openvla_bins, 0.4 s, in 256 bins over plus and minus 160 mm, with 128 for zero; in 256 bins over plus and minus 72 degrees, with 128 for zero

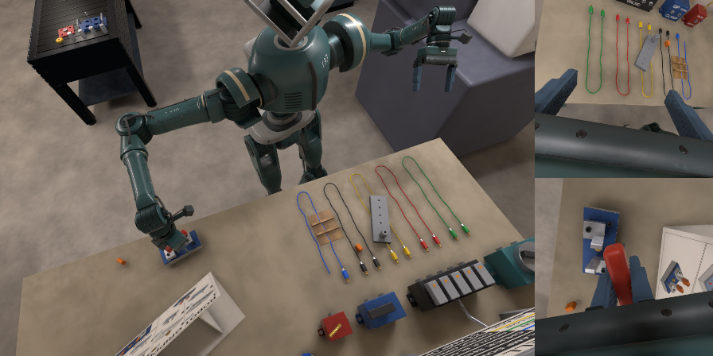R -276 207 908, 8 50 86, 79 49 -36, 16. L 536 -293 935, 0 97 23, -98 4 -21, 110. Base. Camera 1025, -7 -49 -87

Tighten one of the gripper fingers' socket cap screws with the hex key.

79 133 130 127 123 120 0 128 128 128 128 128 128 255 128 128 128
